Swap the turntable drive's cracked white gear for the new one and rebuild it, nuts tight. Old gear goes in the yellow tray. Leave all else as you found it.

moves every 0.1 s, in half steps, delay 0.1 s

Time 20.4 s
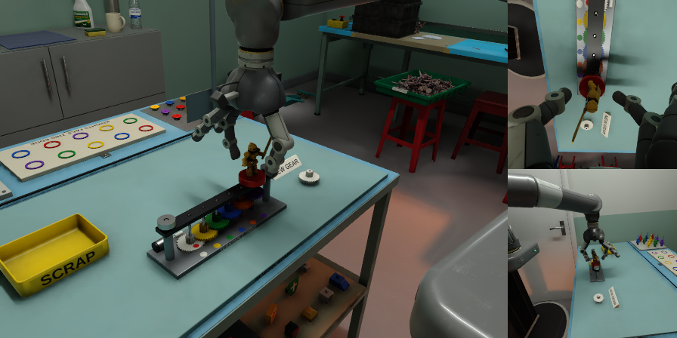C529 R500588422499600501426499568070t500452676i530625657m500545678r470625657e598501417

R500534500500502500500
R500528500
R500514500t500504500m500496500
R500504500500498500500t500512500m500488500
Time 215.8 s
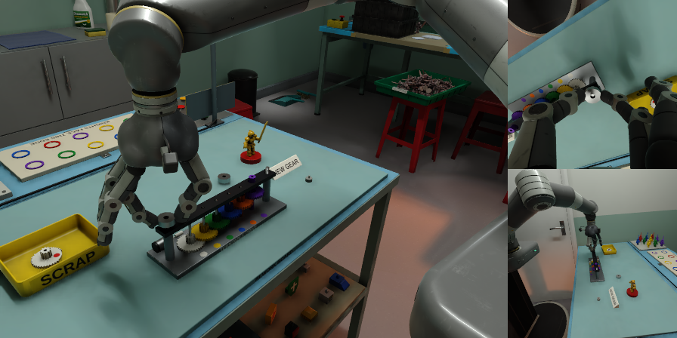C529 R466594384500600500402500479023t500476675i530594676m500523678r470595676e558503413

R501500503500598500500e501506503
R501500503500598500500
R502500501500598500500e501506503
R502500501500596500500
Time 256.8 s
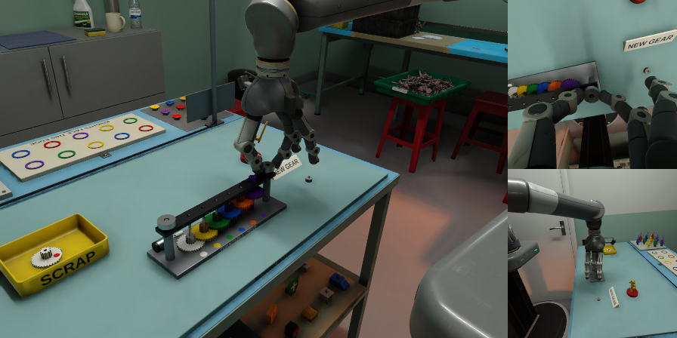C529 R509594431500600500589500546023t500475676i530595676m500521678r470594676e604502417

R501502498500584500500t500501500m500498500
R501500498500554500500t500499500m500501500
R500500500500488500500t500498500m500502500
R500498500500430500500t500497500m500504500e501498498
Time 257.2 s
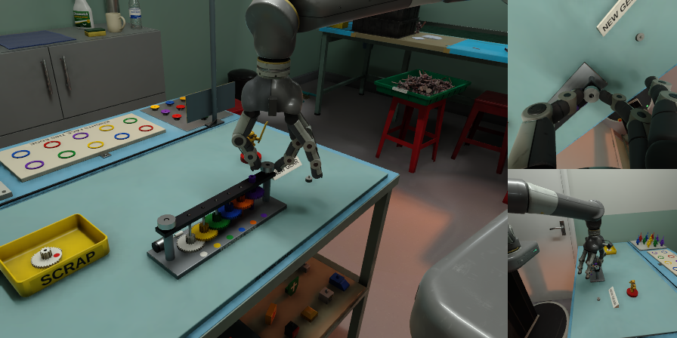C529 R509594431500600500600500499025t500473676i530595676m500522678r470594676e604503417

R500498500500406500500t500495500i500504498m500506500r500504498
R500496500500402500500i500516492r500516491e498496499
R500496500500404500500i500517491r500517491
R499498502500404500500t500500499i500516490r500516490e498498499
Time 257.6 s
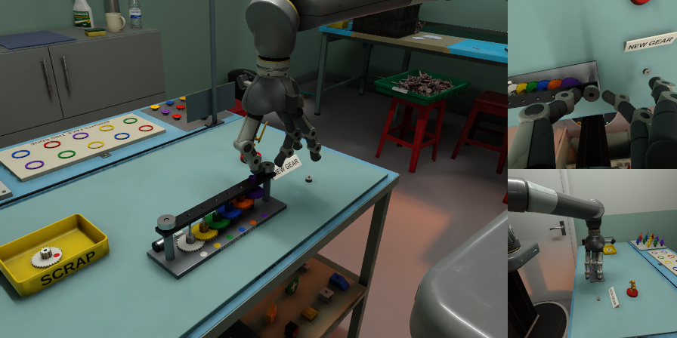C529 R509593431500600500577500564035t500469676i530604672m500527678r470603672e604502416

R500500500500404500500t500501500i500513490r500514490
R498500499500406500500i500512490r500513490e498498499
R498500499500406500500t500501500i500509493
R500500500500404500500i500506496r500505496e498498499
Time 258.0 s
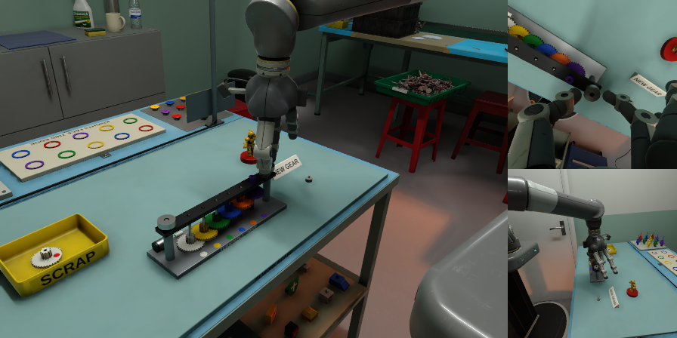C529 R508593431500600500515500599036t500469676i530621660m500528678r470621660e604501416

R500500500500404500500r500502498
R500500500500406500500e500500500
R500498500500406500500r500501499
R500500500500404500500i500501499e500498500
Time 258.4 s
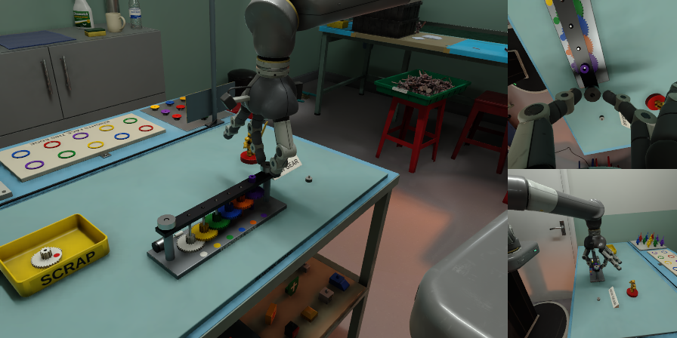C529 R508593431500600500445500584035t500469676i530624658m500528678r470624657e603500416

R500500500500404500500
R500500500500406500500e500500500
R500500500500406500500
R500500500500406500500i500502498e500500500
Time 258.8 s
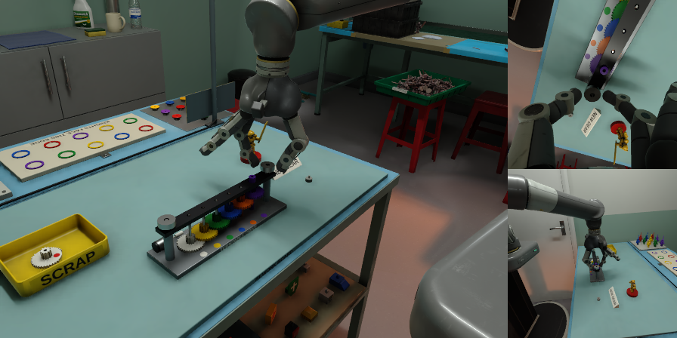C529 R508593431500600500403500526035t500469676i530623658m500528678r470625657e603500415

R500500500500404500500
R500500500500404500500e500500500
R500500500502406501500
R500500500500406500500e500500500
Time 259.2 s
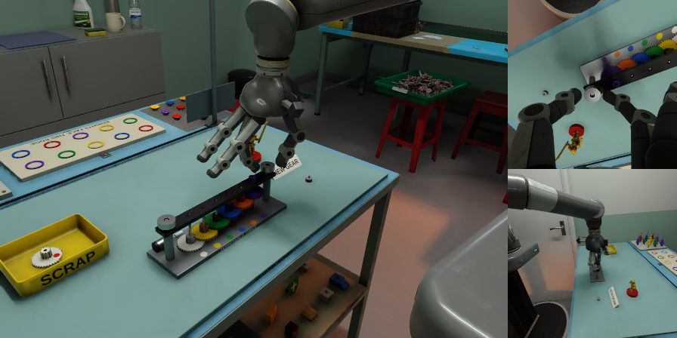C529 R508593431500600500411499454035t500469676i530623659m500528678r470625657e603500415

R500500500501406498500
R500500500501404498500e500500500
R501500498500404500500
R500502500500406500500e502502501
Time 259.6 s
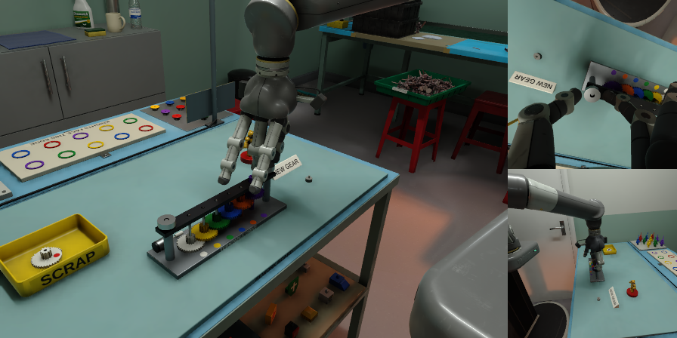C529 R508593431500600500464500407035t500469676i530623659m500528678r470625657e603499415

R500504500500406500500
R500504500500406500500e500500500
R502502501500404500500t500505500i500502498m500494500
R500500500500404500500e500500500
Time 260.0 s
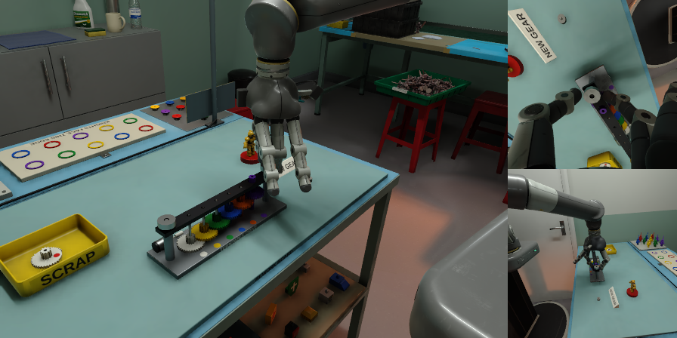C529 R509594431500600500535500406035t500470676i530623659m500528678r470625657e603499415

R500498500500418500500t500505500m500494500
R500500500500488500500t500502500m500499500
R500500500500560500500t500503499i500502498m500495498r500498502e502502501
R498500499500592500500t500506498i500499501m500491497r500494505
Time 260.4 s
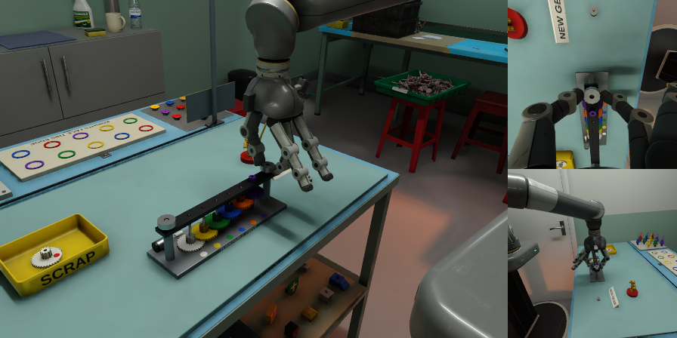C529 R509594431500600500562500421026t500474676i530622659m500523679r470625657e603499415

R500500500500598500500t500508497i500494505m500488495r500493506e502504501
R500500500500598500500i500491507m500488496r500492506
R500500500500598500500i500491507m500488496r500492506e502502501
R500498500500598500500i500493505r500492506
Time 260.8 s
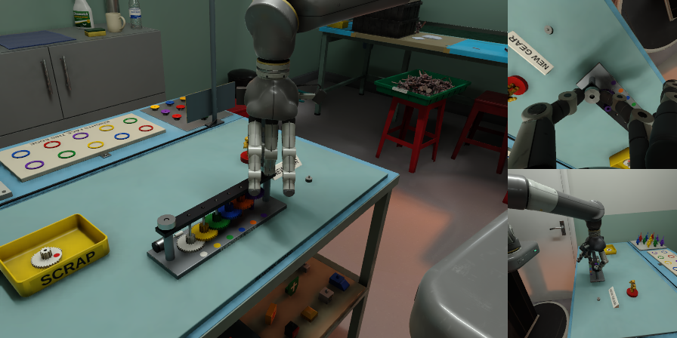C529 R508594431500600500492500400024t500475675i530615665m500522678r470617663e603499415

R500498500500598500500i500494504r500492505e502502501
R500498500500596500500r500492505
R500498500500596500500i500495503r500492505e502504501
R500498500500598500500i500495503r500492505
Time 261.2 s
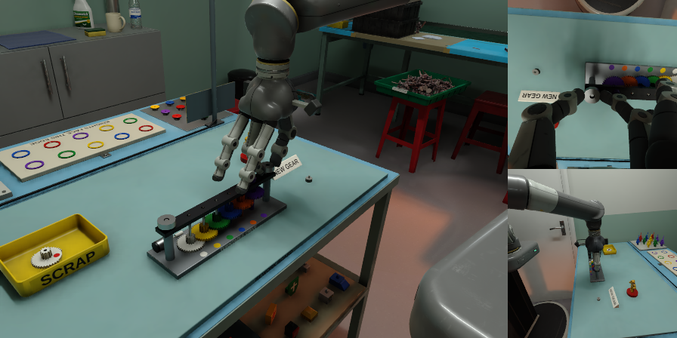C529 R508594431500600500427500432024t500475675i530608670m500522678r470607670e603500415

R502500501500598500500i500495503r500492505e502502501
R502498501500596500500i500496502r500492504
R502498501500598500500e503504502
R502500501500598500500i500497501
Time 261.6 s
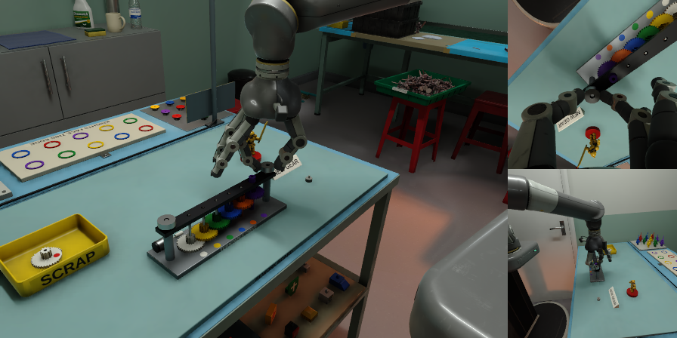C529 R508594431500600500400500500024t500475675i530602673m500522678r470598675e603500415

R502500501500598500500i500497501r500498501e502504501
R502498501500598500500i500496502
R502498501500598500500i500496502e503504502
R502500501500596500500
